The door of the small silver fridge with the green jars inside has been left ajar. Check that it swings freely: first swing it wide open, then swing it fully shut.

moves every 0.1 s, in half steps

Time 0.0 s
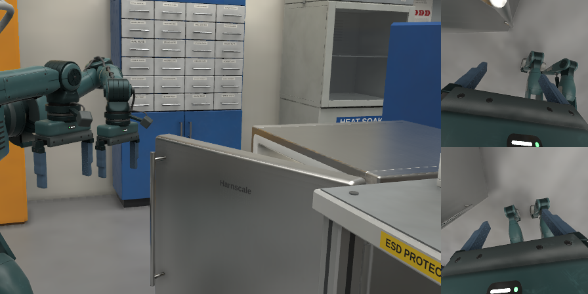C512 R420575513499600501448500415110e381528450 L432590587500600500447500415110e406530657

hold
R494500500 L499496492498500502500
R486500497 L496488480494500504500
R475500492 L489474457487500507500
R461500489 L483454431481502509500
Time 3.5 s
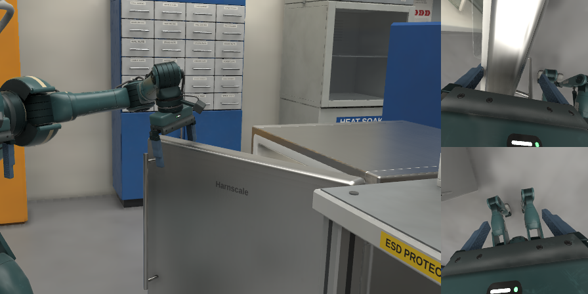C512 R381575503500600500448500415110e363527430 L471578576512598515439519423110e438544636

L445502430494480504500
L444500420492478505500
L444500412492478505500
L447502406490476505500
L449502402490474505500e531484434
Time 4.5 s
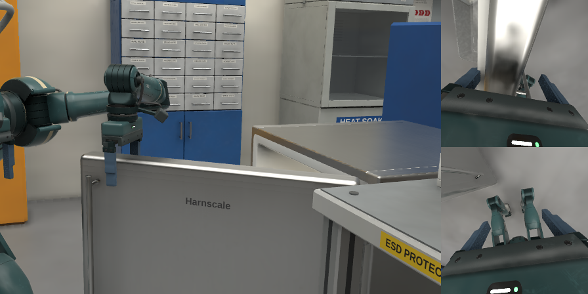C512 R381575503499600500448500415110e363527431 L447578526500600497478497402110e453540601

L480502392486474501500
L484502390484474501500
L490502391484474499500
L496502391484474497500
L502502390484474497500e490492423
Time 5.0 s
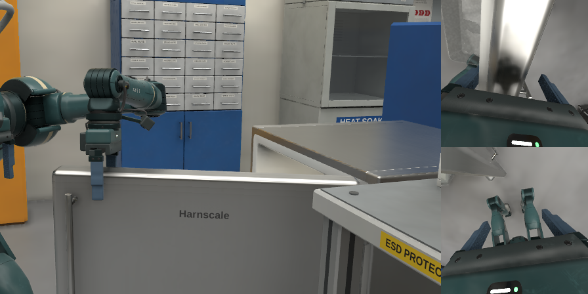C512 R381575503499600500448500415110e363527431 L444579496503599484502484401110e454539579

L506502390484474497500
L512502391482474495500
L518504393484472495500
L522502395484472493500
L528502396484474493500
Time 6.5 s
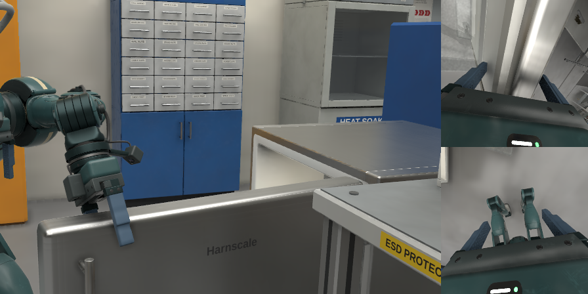C512 R381575503499600500448500415110e363527431 L463580435533587464547452426110e425540527

hold
L495498510502502500500
L488498523504506502500
L477496544506512504500
L467494564510516507500
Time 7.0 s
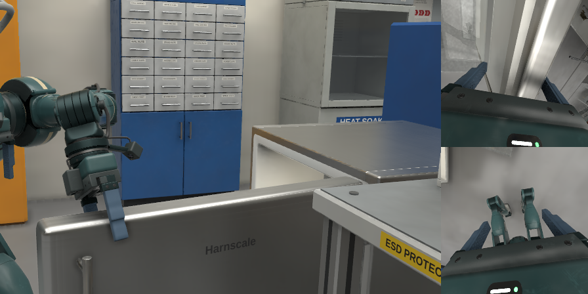C512 R381575503499600501448500415110e363527430 L459579442529589465543455422110e432540533

L459494585512520507500e566488579
L459494595513524509500e560488583
L460494603515524509500e550490580
L464492604517524509500
L470492606517526507500
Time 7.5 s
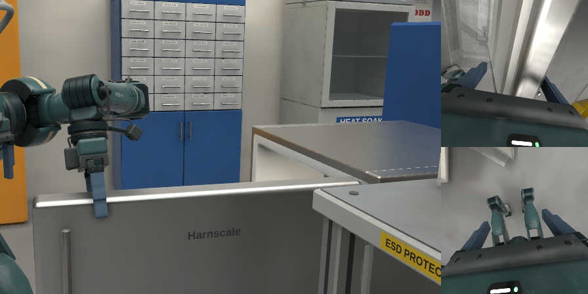C512 R381575503499600501448500415110e363527430 L448578468515595472528469409110e447537554

L474494608517526507500
L480494609517524507500
L486494609517524507500e520496576
L492494612518526505500e516494579
L496494612518526503500
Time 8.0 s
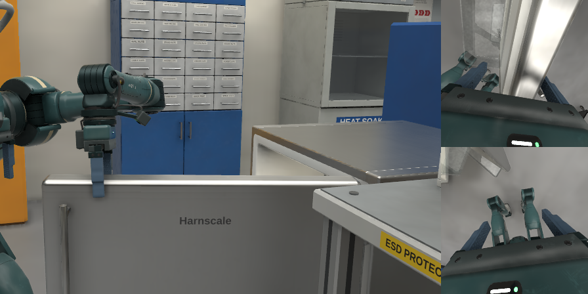C512 R381575503499600500448500415110e363527430 L444576498506599484507484402110e453537575

L502494610520524504500
L508494609520524504500
L514494609518524501500
L518494610518524499500e494498580
L524494608518524499500e486482583
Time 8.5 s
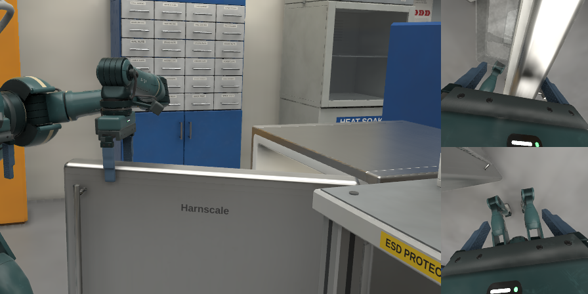C512 R381575503499600500448500415110e363527430 L447574527504600500484500401110e454537597

L528494608520524500500e478470583
L534492607520524498500e474472580
L538492603518526497500e472482574
L544492602518526495500e469484572
L549494600519524493500e467490566
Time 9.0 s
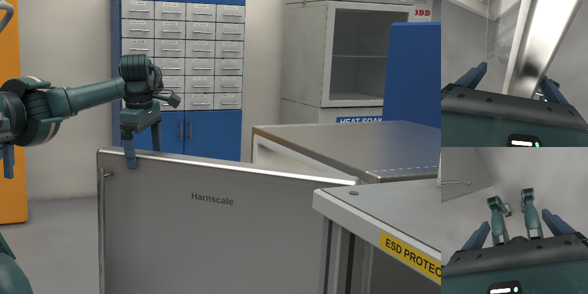C512 R381575503499600500448500415110e363527430 L457573555509598515462518409110e447531618

L553494596519524493500e469500560
L559494595517526493500e468502556
L565494593517526491500
L567492589517526491500
L572492586517526491500
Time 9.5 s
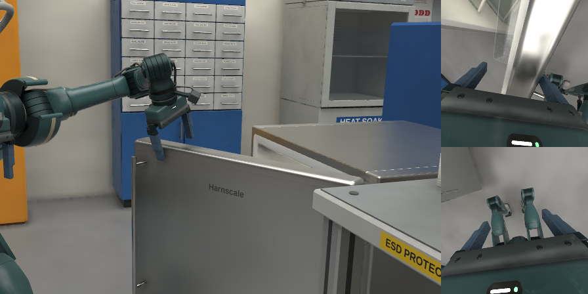C512 R381575503499600500448500415110e363527430 L473571580521594527443534425110e438534633

L574494582515526489500
L578494578515526487500
L583494572515526487500
L587494569513526487500
L589494565511528485500e483508519
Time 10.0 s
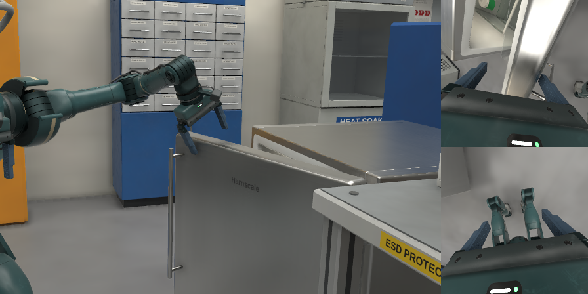C512 R381575503499600500448500415110e363527430 L496569600539587531433550445110e433540641

L594494559511528485500e487508515
L596494553511528485500
L591494545509526485500
L583494538507522484500
L570494529505520486500
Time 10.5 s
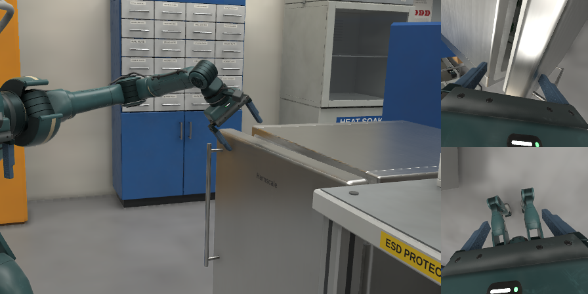C512 R381575503499600500448500415110e363527430 L519568613557578528430563466110e431542643

L557496520505516488500
L539496511503510492500
L524496504500506496500
L510498499500504498500
hold
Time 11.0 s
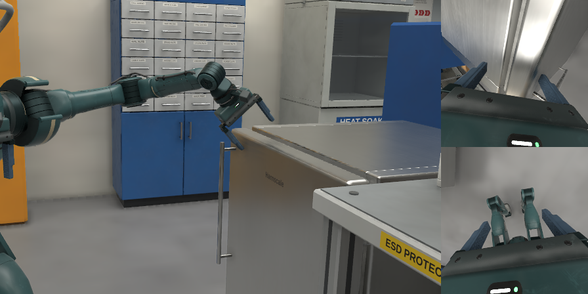C512 R381575503500600500448500415110e363527430 L526567616561575525430566473110e432542642

hold
L492498495
L477496490
L445490480
L420482470
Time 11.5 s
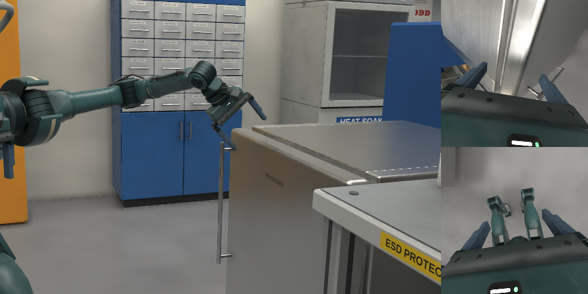C512 R381575503499600500448500415110e363527430 L518566613562574525431567473110e430543645

L410474467
L414470469
L436476477
L459484485
L481494493
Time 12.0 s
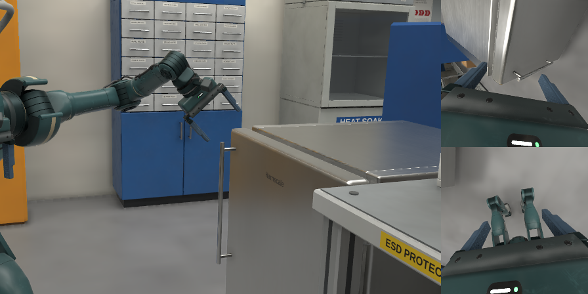C512 R381575503499600500448500415110e363527430 L501560606563574525431567473110e425546648

hold
hold
hold
hold
hold
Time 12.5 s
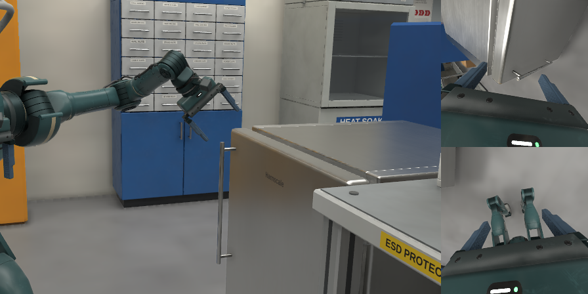C512 R381575503499600500448500415110e363527430 L501560606562574525431567473110e425545648

hold
hold
hold
hold
hold
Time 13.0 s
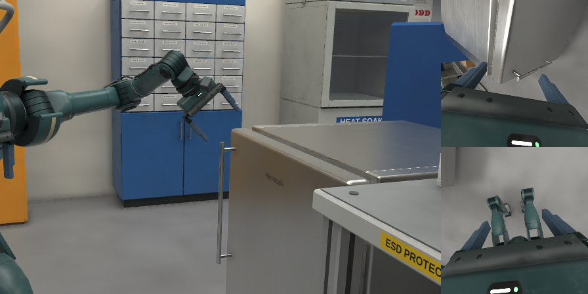C512 R381575503499600500448500415110e363527430 L501560606562574525431567473110e425545648

done
